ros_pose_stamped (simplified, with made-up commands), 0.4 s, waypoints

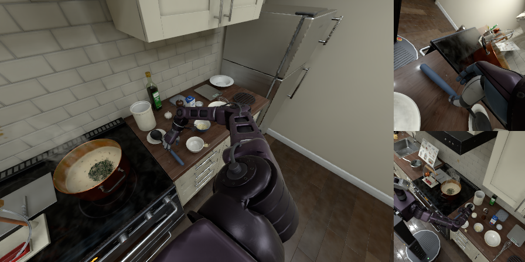R 453 -314 67, 9 -2 -100, 7 100 -1, 36, tips 13 15 104, 18 63 105, 4 64 105, -11 64 103, -23 65 92. Base. Camera 99 -66 652, 41 -53 -74, -79 -61 0
pose: {position: {x: 0.4530, y: -0.3141, z: 0.0675}, orientation: {x: 0.035, y: 0.998, z: -0.006, w: 0.048}}
gripper: {position: 0.0356}
thumb: {thumb_x: 0.0126, thumb_y: 0.0154, thumb_z: 0.1041}
index: {index_x: 0.0177, index_y: 0.0633, index_z: 0.1050}
middle: {middle_x: 0.0035, middle_y: 0.0639, middle_z: 0.1048}
ring: {ring_x: -0.0110, ring_y: 0.0641, ring_z: 0.1026}
little: {little_x: -0.0228, little_y: 0.0651, little_z: 0.0922}
base: {forward: 0.0000, left: 0.0000, turn_left: 0.000}

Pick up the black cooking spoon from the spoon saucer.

pose: {position: {x: 0.4539, y: -0.3033, z: 0.0189}, orientation: {x: 0.035, y: 0.998, z: -0.006, w: 0.048}}
gripper: {position: 0.0358}
thumb: {thumb_x: 0.0127, thumb_y: 0.0152, thumb_z: 0.1041}
middle: {middle_x: 0.0036, middle_y: 0.0640, middle_z: 0.1047}
ring: {ring_x: -0.0110, ring_y: 0.0643, ring_z: 0.1026}
little: {little_x: -0.0228, little_y: 0.0653, little_z: 0.0922}
base: {forward: 0.0000, left: -0.0001, turn_left: 0.000}
